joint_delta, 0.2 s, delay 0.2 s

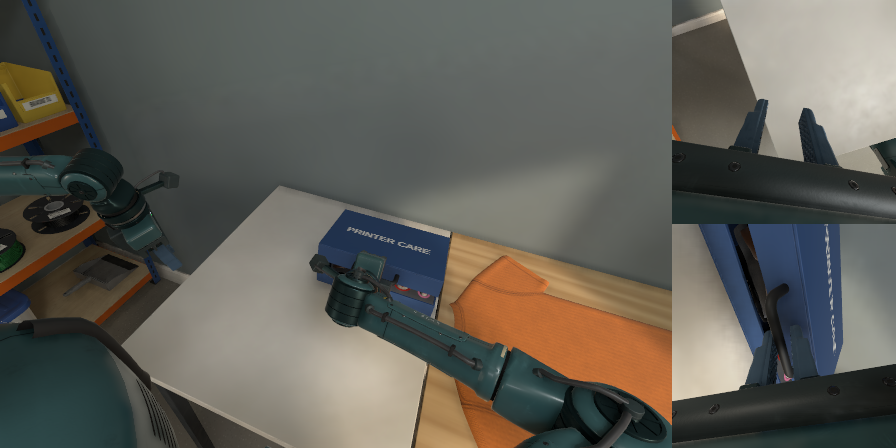R joints 78 49 -96 121 21 -73 -2, 531 -172 97, 80 -2 -60, 60 0 80, 15. L joints 93 63 -89 131 84 -80 37, 388 200 137, 23 -13 -97, -51 -86 -1, 35. Torso joints 363. Base. Camera 78 -235 605, 73 24 -64, 35 -93 5

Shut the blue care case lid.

R492499497498490502505499 B500500500
